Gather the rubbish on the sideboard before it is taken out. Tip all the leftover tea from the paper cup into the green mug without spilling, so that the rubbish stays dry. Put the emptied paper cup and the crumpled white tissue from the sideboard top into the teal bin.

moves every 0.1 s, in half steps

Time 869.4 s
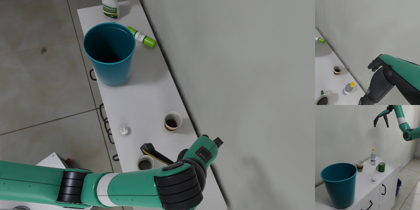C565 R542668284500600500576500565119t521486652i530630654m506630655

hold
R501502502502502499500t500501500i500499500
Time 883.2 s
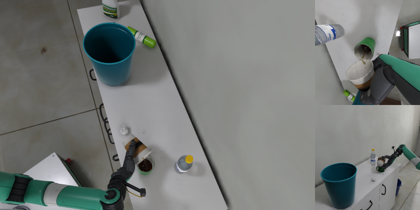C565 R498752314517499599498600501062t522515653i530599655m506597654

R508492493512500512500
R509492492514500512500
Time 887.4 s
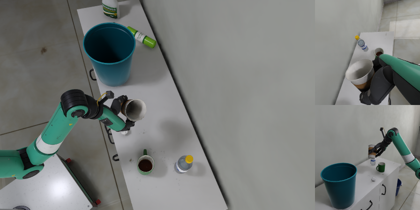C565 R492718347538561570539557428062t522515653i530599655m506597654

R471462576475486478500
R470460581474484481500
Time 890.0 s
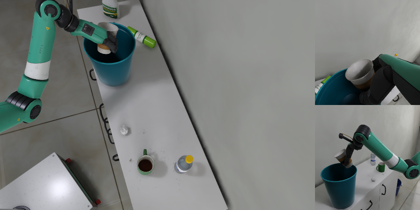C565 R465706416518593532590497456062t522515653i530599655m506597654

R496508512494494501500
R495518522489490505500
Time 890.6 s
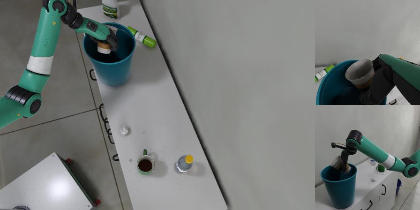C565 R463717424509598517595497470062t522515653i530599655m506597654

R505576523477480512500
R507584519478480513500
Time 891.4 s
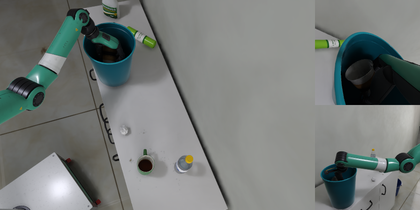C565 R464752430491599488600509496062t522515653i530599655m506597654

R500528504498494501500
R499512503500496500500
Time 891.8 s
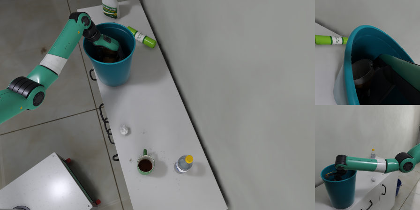C565 R464756430490599487600510500062t522515653i530599655m506597654

hold
R500498500t500503500i500498500
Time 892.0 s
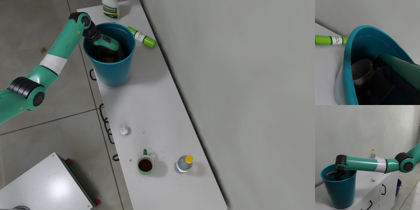C565 R464756430491599487600510500062t522515653i530599655m506597654

Rt500501500i500499500
R500496500t500499500i500501500m500501500
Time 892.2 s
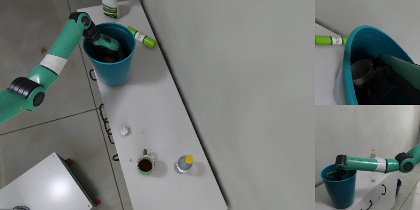C565 R464756430491599487600509500062t522515653i530599655m506597654

hold
Rt500498500i500502500m500502500
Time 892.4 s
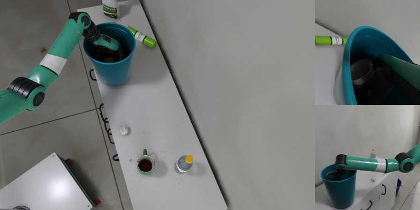C565 R464755430491599487600509500063t522515653i530600655m506598654

R500496500t500497500i500503500m500503500
R501486502502502499500t500495500i500505500m500506500
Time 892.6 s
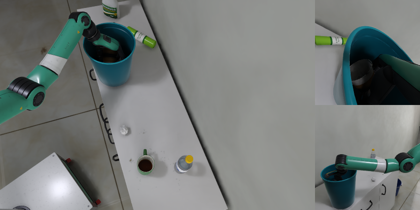C565 R464755430491599487600509500067t522513653i530601655m506599654

R503474501505502497500t500491500i500510500m500512500
R504456502509504495500t500488500i500513500m500515500
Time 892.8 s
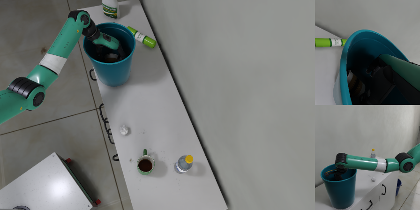C565 R465752431492599489600508499076t522509653i530606655m506605655

R504436502510508494500t500491500
R503414501515512491500m500505500
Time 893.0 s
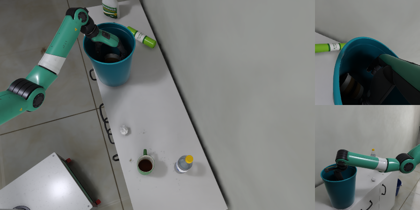C565 R465745431494600494600506496093t522501654i530615655m506615655

R502400496521514488500
R499396491526516484500
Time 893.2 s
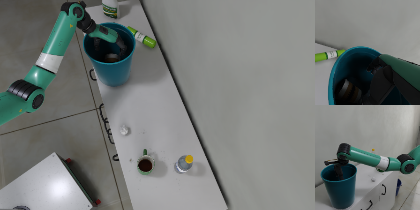C565 R465737431497600500600503493095t522500653i530616655m506616655

R496400486527516483500
R495412477527516483500
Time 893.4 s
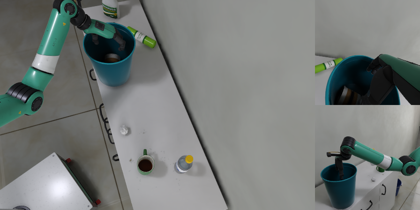C565 R465723430506599513599496485095t522500653i530616655m506616655

R494424471528518485500
R493440462529520487500
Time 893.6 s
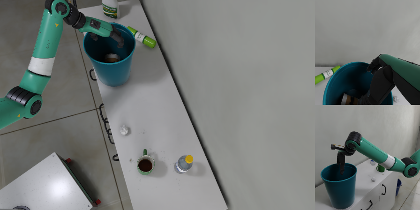C565 R465714427513596523597493478095t522500653i530616655m506616655

R494454455530520489500
R492470444529520490500
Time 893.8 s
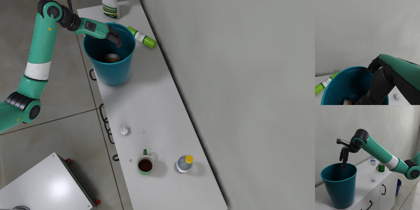C565 R465709423519592534595491470095t522500653i530616655m506616655

R491482435528522492500
R490496426529524494500
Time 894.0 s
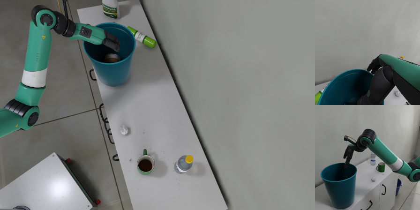C565 R464706416525587542592492462095t522500653i530616655m506616655

R491508416527524495500
R489522408526526496500
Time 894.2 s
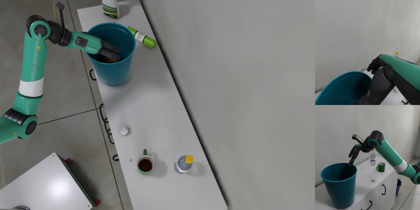C565 R463706407531582549588495453095t522500653i530616655m506616655

R489534401522528498500
R491546400518530499500
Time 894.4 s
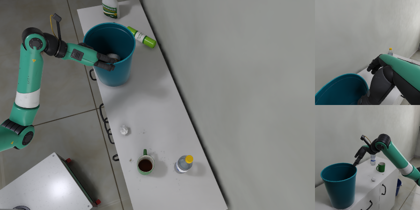C565 R462709397537577553583499444095t522500653i530616655m506616655

R491556405513530499500
R494564410509528499500
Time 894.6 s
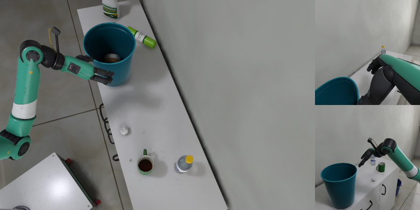C565 R461715386543573553576503435095t522500653i530616655m506616655

R498572415504528500500
R499578421502528499500
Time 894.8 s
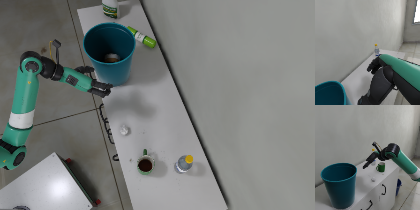C565 R461722377548572550569504428095t522500653i530616655m506616655

R501580425499526498500
R503582428497524499500
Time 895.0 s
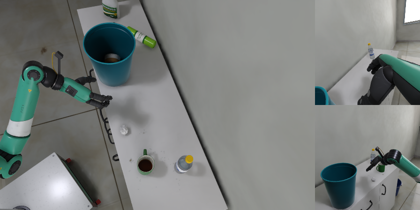C565 R461731368554571545562504421095t522500653i530616655m506616655

R502584431496524498500
R504586434493524497500
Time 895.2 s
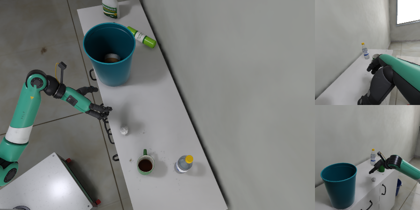C565 R462740360558571540554503416095t522500653i530616655m506616655

R507586438492526495500
R511588442491526494500
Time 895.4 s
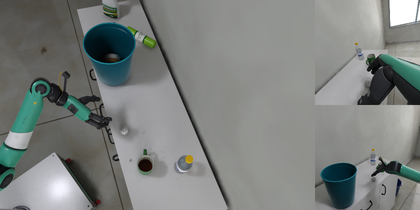C565 R463750353563571532546500411095t522500653i530616655m506616655

R516588448488524491500
R522578463487522489500
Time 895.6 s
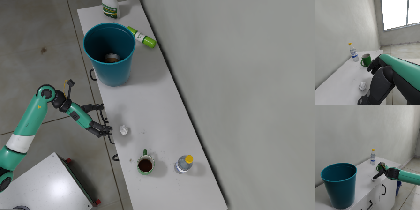C565 R464758348567570526539496408095t522500653i530616655m506616655

R523564477489520490500
R521542488493514492500
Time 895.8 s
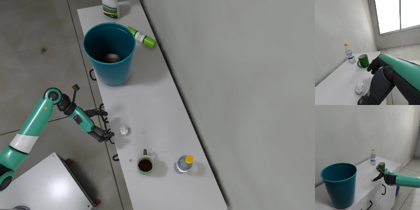C565 R467767343572567515530489405095t522500653i530616655m506616655

R514522496494508494500
R506510499
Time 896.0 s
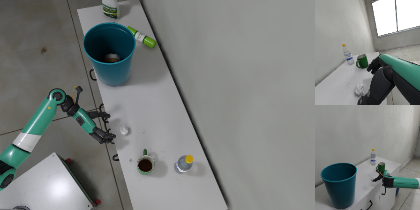C565 R469770343574566511526486405095t522500653i530616655m506616655

hold
hold
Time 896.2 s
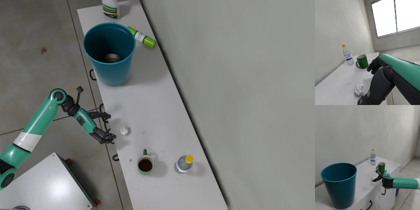C565 R469770342575566510526486405095t522500653i530616655m506616655

hold
R505504501t500505500i500495500m500495500
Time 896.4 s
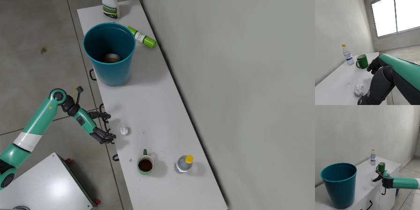C565 R469770342574566511526486405095t522500653i530616655m506616655

R513510502t500510500i500490500m500489500
R524520504t500511500i500489500m500488500
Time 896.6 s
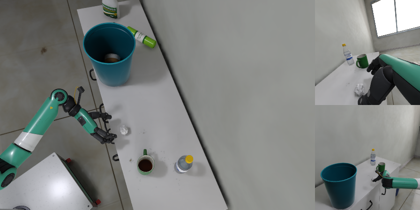C565 R471771343574566510526486404085t522505653i530610655m506610655

R533530508t500511500i500489500m500490500
R542538507t499503500i500496500m500495500
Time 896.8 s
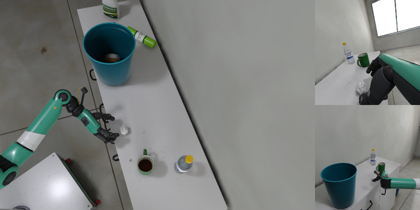C565 R474775343574566510526486405071t522512653i530603655m506603655

R544538506t499502500i500497500m500497500
R541534506t500503500
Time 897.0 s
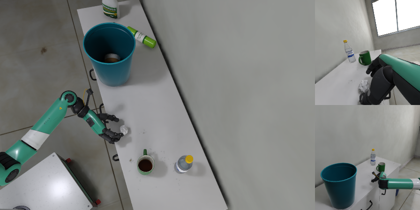C565 R478778344574566510526486405068t521513654i530601655m506601655

R534530505
R523522503501500502500t500502500i500498500m500498500
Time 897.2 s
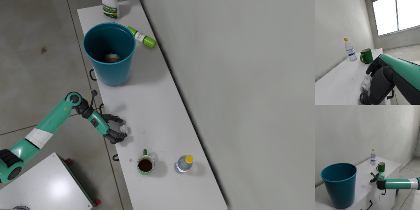C565 R483783345574566510526486405065t521515653i530601655m506600655

R514512501i500499500m500499500
R507504503
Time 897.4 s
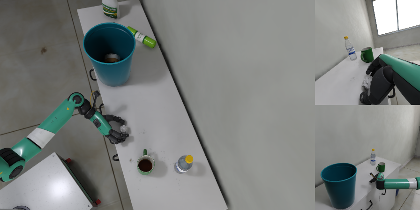C565 R485784345574566511526486404063t521516653i530600655m506599655

R501502502m500501500
hold
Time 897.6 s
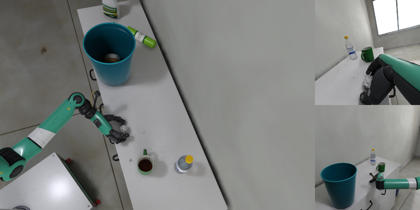C565 R485784345574566511526486404063t521516653i530600655m506599655

hold
Rt500505500i500495500m500495500
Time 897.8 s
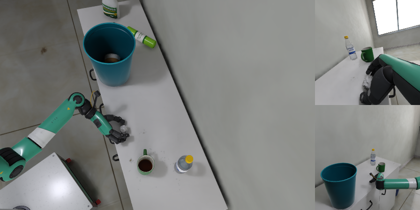C565 R485784345574566511526486404063t521516653i530600655m506600655

hold
Rt500505500i500495500m500495500
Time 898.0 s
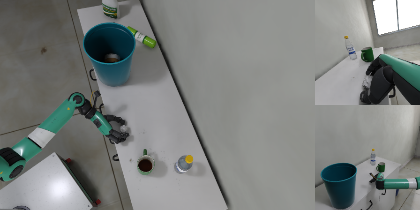C565 R485784345574566511526486404056t521519654i530596655m506596655

Rt500504500i500494500m500495500
Rt500504500i500494500m500495500
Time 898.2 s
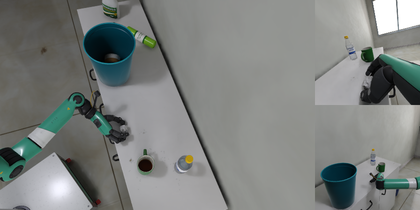C565 R485784345574566511526486404051t521521654i530593655m506593655

Rt500504500i500494500m500495500
Rt500505500i500494500m500495500
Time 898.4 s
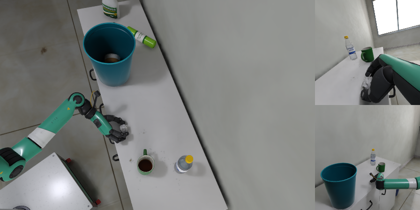C565 R485784345574566511526486404045t522524654i530589655m506590655

Rt500505500i500494500m500494500
Rt500499500i500494500m500500499
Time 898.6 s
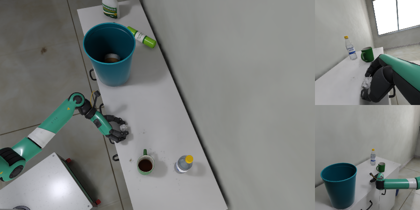C565 R485784345574566511526486404042t522525654i530585655m506589655

Rt500503499i500498499m500499499
Rt500507499i500498499m500498499
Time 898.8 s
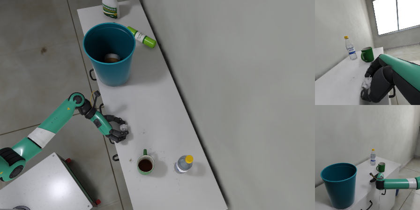C565 R485784345574566511526486404042t522523654i530584655m506588654

Rt500507499
R500494500
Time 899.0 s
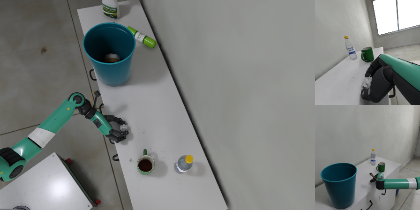C565 R485784345574566511526486404040t522525653i530584655m506588654

R500484500502500499500t500504500
R500466504503498501500
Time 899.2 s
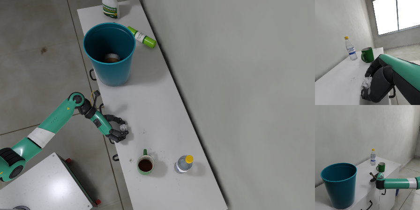C565 R485783345574566511526487404040t522526653i530584655m506588654

R501444509505496501500
R499426514507494503500
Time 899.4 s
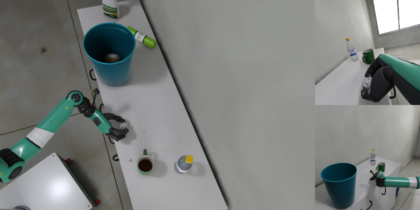C565 R485777346573566513528489405040t522526654i530584655m506588654

R499412522509492504500
R498404532509490504500
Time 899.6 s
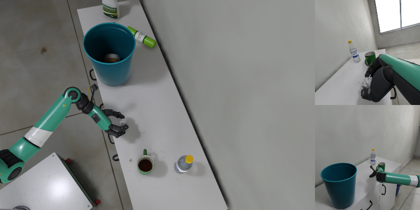C565 R485768349572567518531493405039t522526654i530584655m506588654

R498404539509488504500t500505499i500496500m500497500
R495408545508488502500
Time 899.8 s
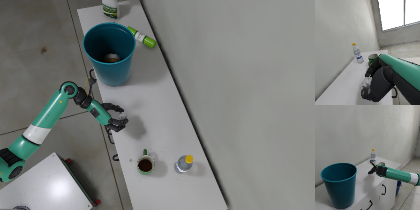C565 R485757353570568524535496406039t522526654i530584655m506588655

R494412548508486502500t500506499i500496499m500496499
R493414554507486503500
